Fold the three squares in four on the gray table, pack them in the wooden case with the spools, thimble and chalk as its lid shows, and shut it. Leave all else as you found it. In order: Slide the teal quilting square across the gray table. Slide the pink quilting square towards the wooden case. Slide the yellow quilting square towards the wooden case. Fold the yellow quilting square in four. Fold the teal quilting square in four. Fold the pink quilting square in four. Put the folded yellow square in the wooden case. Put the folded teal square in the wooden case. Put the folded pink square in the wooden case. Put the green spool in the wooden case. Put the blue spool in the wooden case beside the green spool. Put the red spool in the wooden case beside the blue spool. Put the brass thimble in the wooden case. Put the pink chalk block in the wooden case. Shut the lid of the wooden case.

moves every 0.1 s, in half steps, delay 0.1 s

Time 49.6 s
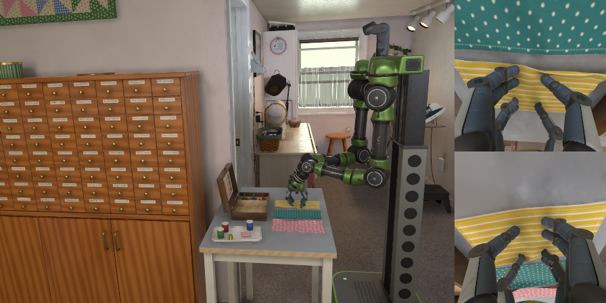C513 R594688756500600491598498480034t500475645i512525646m488525646e691633790 L590689737504600508402503520033t500525645i512475646m488475647e677633681

Ri500496500 Lt500496500i500505500
Rt500504500i500496500m500495500 L504506499t500495500i500505500m500505500
Ri500496500m500495500 Lm500505500
Rt500503500m500495500 Lt500496500i500504500m500505500
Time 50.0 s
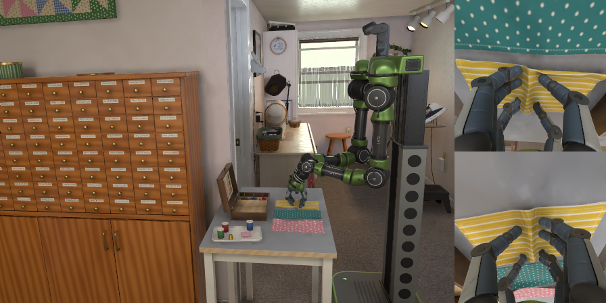C513 R594688756501600491598498480024t500479645i512521646m488519646e691633790 L590689737504600508402503520022t500520645i512481646m488481647e677633681

Rt500503501i500496501m500495500 Lt500496500i500504500m500505500
Rt500503501m500495500 Lt500496500i500504500m500505500
Rt500503501i500496501m500495500 Li500504500m500505500
Rt500504500i500495500m500495500 Lt500497501i500504501m500505500
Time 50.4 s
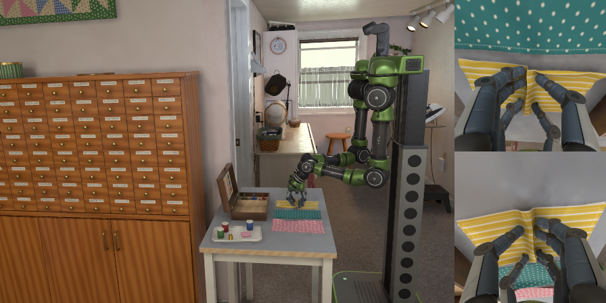C513 R594688756501600491598498480016t500482645i512517647m488513647e691633790 L590689737504600508402503520013t500516645i512485646m488487647e677633681

Rt500504500i500495500m500495500 Lt500497501i500504501m500505500
Rt500504500i500495500m500495500 Lt500497501i500504501m500505500
Rt500504500i500496500m500495500 Lt500496500i500505500m500505500
Rt500504500i500496500m500495500 Lt500495500i500505500m500505500
